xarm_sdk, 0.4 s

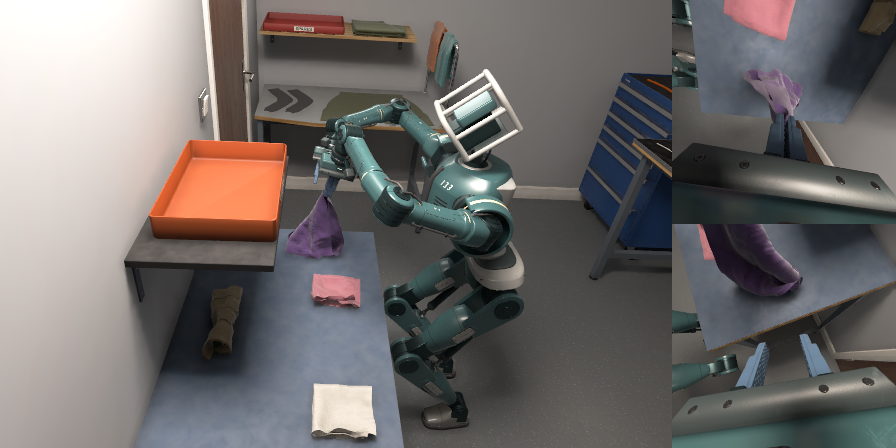R 489 -212 158, 20 54 -82, 98 -18 12, 44. L 477 20 251, 26 -6 -96, 97 2 26, 3. Base. Camera 528 1342 1028, -5 -83 -56, -100 2 6
right.set_servo_cartesian([489.1, -211.6, 158.2, 171.8, -34.0, 84.1])
right.set_gripper_position(343)
left.set_servo_cartesian([477.0, 20.2, 251.4, 165.1, 3.6, 90.1])
left.set_gripper_position(23)
base.move(0.0, 0.0, 0.0)

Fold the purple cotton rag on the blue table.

right.set_servo_cartesian([456.9, -205.7, 175.6, 174.7, -47.0, 80.4])
left.set_servo_cartesian([464.7, 24.3, 315.4, 162.4, 5.5, 90.3])
left.set_gripper_position(46)
base.move(0.1, 0.1, 0.0)
